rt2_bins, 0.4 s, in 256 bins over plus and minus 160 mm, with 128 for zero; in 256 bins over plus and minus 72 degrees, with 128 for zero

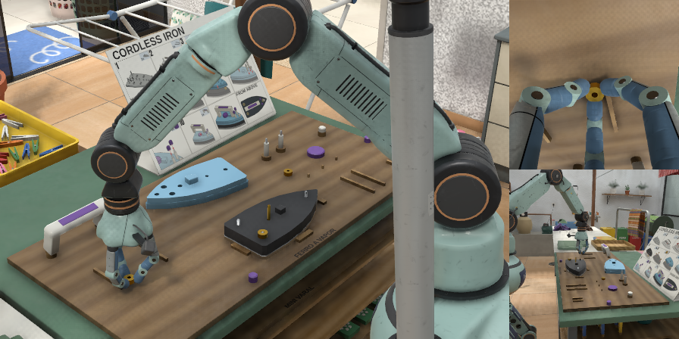R 430 301 40, 0 0 -100, 70 72 0, 14, tips 0 -14 146, 13 8 146, -13 8 146. Base. Camera -476 990 912, 57 -65 -50, -75 -66 0

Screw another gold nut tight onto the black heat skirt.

0 120 82 154 128 128 188 254 128 128 128 128 128 128 128 128 128 128 128 128
